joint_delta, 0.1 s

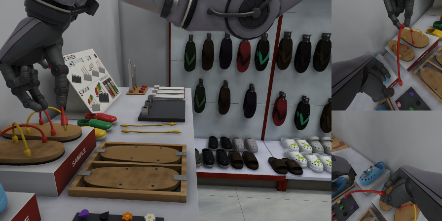R joints 58 -18 43 13 -69 13, 713 22 306, -20 47 -86, 98 17 -14, 0, tips 15 35 125, 21 56 126, 5 45 63, -12 43 56, -28 40 51. L joints 48 -8 60 -3 -83 -18, 675 188 263, -18 15 -97, -91 34 22, 27, tips 15 -26 124, 22 -68 126, 5 -68 125, -11 -40 66, -27 -38 60. Torso joints 619. Base. Camera 539 624 390, -16 -93 -34, -99 17 0

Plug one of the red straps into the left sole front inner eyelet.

R500498496495510522499t504520493i499483492m500499501r500500500l500500500 L500500500500500500501t500500500i500500499m500500500r500500499l500500500 B500500500
